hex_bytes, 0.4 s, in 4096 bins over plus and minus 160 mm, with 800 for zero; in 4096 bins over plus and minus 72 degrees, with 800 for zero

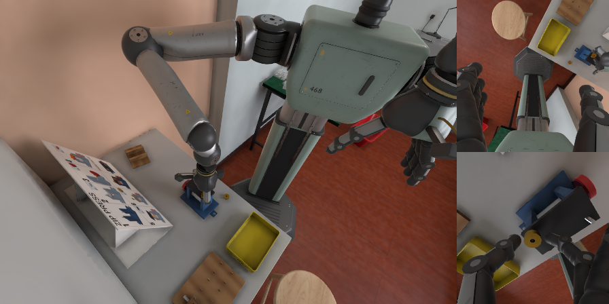R 1 690 386, 1 100 0, -22 0 97, 32, tips 0 -26 145, 23 99 132, 0 24 147, -23 101 131. L 318 285 259, 0 100 0, -96 0 28, 126, tips 0 76 145, 23 -74 147, 0 -74 147, -23 -74 147. Base. Camera 1560, 10 75 65, 99 -13 0

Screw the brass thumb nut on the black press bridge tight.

7F67F58008007FD819D6C8008568018008008008007BD801800800800800800800800800800000800800800800800800800800800800800800800800800
